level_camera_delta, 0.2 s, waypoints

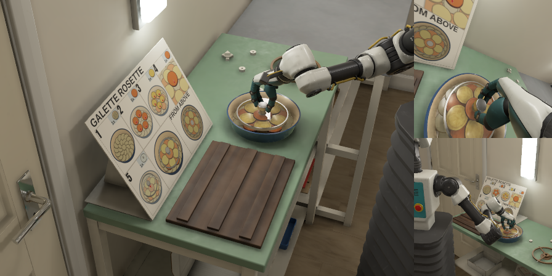R 164 963 1357, 0 100 0, -61 0 80, 24, tips 16 26 124, 24 67 125, 6 64 124, -10 43 56, -22 42 51. Base. Camera 1033, 0 63 78, 100 0 0

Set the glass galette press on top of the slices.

R500500500500500500527t500483500i500518500m500519501r500498503l501499503 B500500500
